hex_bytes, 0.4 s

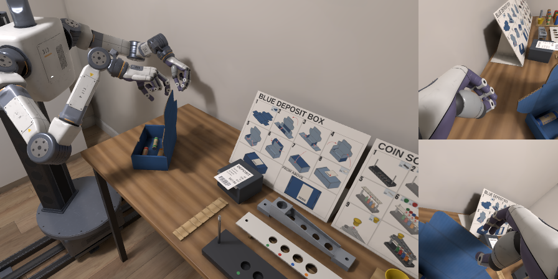R -180 485 953, 39 92 4, 92 -39 9, 43, tips 15 17 124, 23 75 126, 6 75 126, -10 40 66, -22 39 60. L -125 577 1192, 0 86 -50, -99 8 13, 0, tips 16 -43 124, 23 -53 125, 6 -50 125, -10 -41 61, -21 -40 55. Base. Camera 1553, 0 58 81, 100 0 0

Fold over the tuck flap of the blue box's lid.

7E38BA83F7EE8057F8B2680083A8008007A18007FF7B2800800800800800800800800800800800800800FFF800800800800800800800800800800800800800800800800800800
